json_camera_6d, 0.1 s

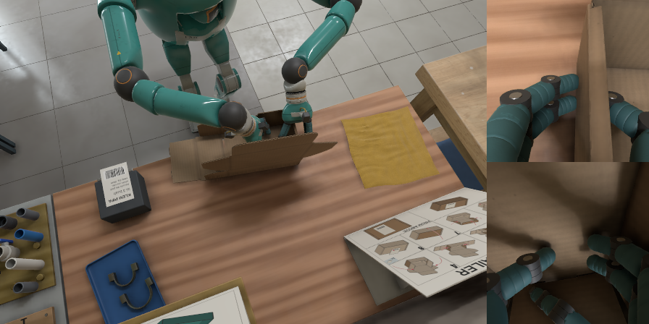R 71 -69 933, 42 19 89, -11 -96 25, 30, tips 0 -21 143, 12 26 144, -12 26 146. L 176 -45 918, 14 91 40, -98 18 -6, 7, tips 0 27 144, 12 3 144, -12 3 144. Base. Camera 1646, 1 -36 -93
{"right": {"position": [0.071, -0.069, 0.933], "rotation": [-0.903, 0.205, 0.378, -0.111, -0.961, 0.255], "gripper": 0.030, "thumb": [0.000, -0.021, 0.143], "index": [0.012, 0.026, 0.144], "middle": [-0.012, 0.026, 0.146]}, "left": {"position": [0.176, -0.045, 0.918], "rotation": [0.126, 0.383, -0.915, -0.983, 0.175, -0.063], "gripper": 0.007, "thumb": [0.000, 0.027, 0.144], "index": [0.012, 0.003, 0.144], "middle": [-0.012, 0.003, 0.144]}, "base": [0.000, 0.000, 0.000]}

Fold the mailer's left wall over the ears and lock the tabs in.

{"right": {"position": [0.070, -0.060, 0.949], "rotation": [-0.905, 0.201, 0.374, -0.108, -0.961, 0.255], "gripper": 0.037, "thumb": [0.000, -0.028, 0.145], "index": [0.012, 0.027, 0.146], "middle": [-0.012, 0.025, 0.146]}, "left": {"position": [0.168, -0.030, 0.937], "rotation": [0.171, 0.447, -0.878, -0.962, 0.267, -0.052], "gripper": 0.000, "thumb": [0.000, 0.020, 0.143], "index": [0.012, 0.006, 0.143], "middle": [-0.012, 0.004, 0.144]}, "base": [0.000, 0.000, 0.000]}
